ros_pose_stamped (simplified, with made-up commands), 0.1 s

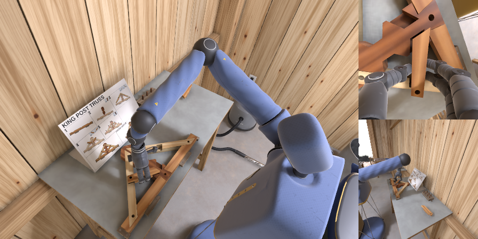R 566 193 66, -13 6 -99, -87 47 14, 23, tips 0 -23 176, 15 23 178, -15 23 178. Base. Camera 192 523 1024, 36 -56 -74, -78 -62 10
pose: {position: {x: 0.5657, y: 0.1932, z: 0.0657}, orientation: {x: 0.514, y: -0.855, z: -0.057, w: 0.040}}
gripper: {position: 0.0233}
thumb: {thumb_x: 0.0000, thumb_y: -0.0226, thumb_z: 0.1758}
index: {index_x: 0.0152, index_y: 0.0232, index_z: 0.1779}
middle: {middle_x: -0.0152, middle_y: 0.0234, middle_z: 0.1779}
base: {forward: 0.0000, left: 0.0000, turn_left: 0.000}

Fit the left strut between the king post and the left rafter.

pose: {position: {x: 0.5671, y: 0.1920, z: 0.0535}, orientation: {x: 0.514, y: -0.855, z: -0.057, w: 0.039}}
gripper: {position: 0.0085}
thumb: {thumb_x: 0.0000, thumb_y: 0.0077, thumb_z: 0.1613}
index: {index_x: 0.0152, index_y: -0.0015, index_z: 0.1678}
middle: {middle_x: -0.0152, middle_y: -0.0002, middle_z: 0.1686}
base: {forward: 0.0001, left: 0.0000, turn_left: 0.000}
